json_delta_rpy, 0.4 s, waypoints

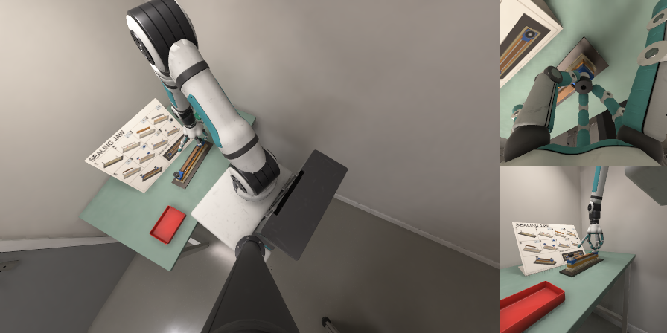R 495 -82 99, 0 1 -100, -100 -4 0, 28, tips 0 -23 147, 112 -37 130, 13 18 147, -12 17 147, -113 -37 129. Base. Camera -24 141 927, 21 -29 -93, -81 -59 0

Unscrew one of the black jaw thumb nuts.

{"arm": {"position": {"x": -0.5, "y": 0.4, "z": 0.0}, "rotation": {"roll": -0.1, "pitch": 0.1, "yaw": 33.7}, "grip": 0.06, "thumb": {"thumb_x": 0.0, "thumb_y": 8.7, "thumb_z": -5.0}, "index": {"index_x": -6.0, "index_y": 2.0, "index_z": 5.0}, "middle": {"middle_x": -4.2, "middle_y": -6.0, "middle_z": -3.4}, "ring": {"ring_x": 4.2, "ring_y": -6.4, "ring_z": -4.0}, "little": {"little_x": 6.5, "little_y": 2.1, "little_z": 5.5}}, "base": {"forward": 0.1, "left": -0.1, "turn_left": 0.0}}
